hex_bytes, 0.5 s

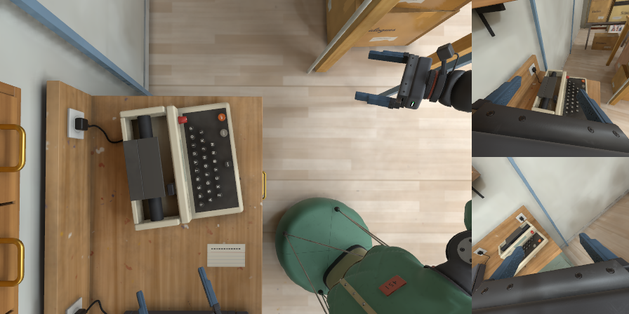R 313 719 201, -88 38 27, 39 28 88, 110. L -118 602 -241, -38 41 83, 91 32 26, 110. Camera 1031, 1 100 1, 100 -1 0

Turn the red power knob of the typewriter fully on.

58D7D5C058127BB7581058018018087FF800800000
